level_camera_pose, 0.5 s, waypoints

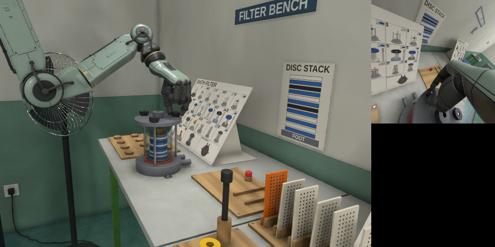R -28 170 909, 1 100 0, 86 -1 -52, 10, tips 15 35 148, 21 76 150, 8 54 75, -14 52 67. Base. Camera 353, 0 23 97, 100 -1 0
R493543477501600500586499448010t500500500i500500500m500500500r500500500 B500500500

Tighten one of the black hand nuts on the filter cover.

R492543477501600500576499434000t514535486i506466486m500500501
